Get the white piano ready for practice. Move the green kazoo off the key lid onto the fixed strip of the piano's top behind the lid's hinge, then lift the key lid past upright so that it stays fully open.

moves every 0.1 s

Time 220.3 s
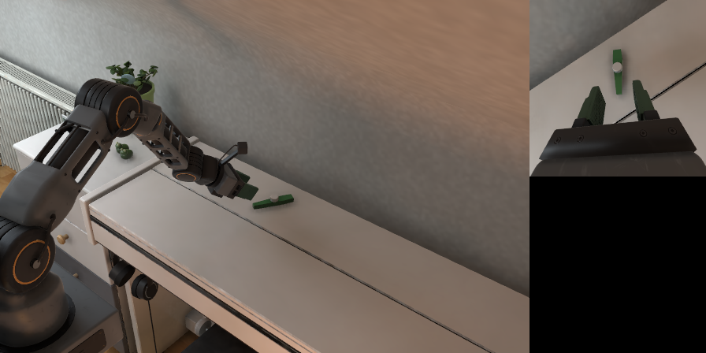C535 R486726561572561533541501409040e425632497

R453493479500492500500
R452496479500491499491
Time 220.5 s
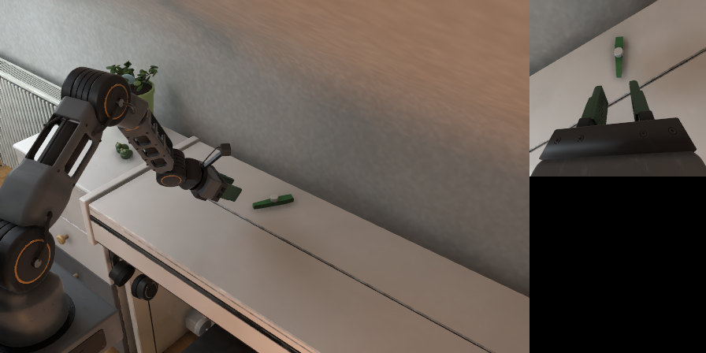C535 R475725556570560538547501412032e421625495

R452498478500490499500
R452499478500490499492
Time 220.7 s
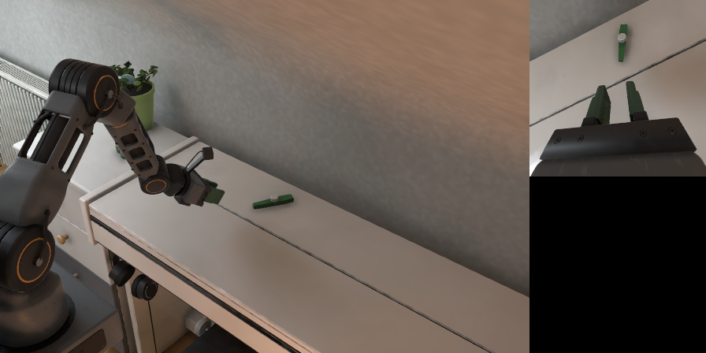C535 R465724551568559543553500415023e417620493

R453500478500490500500
R452502477500490500492
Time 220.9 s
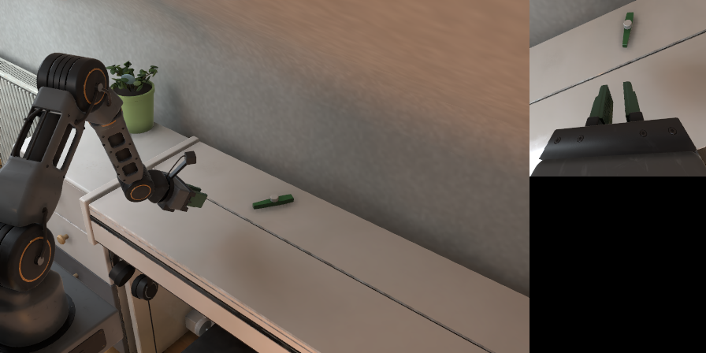C535 R455724547565559548559500420016e413616492

R452504477501490499500
R453507477501491499495
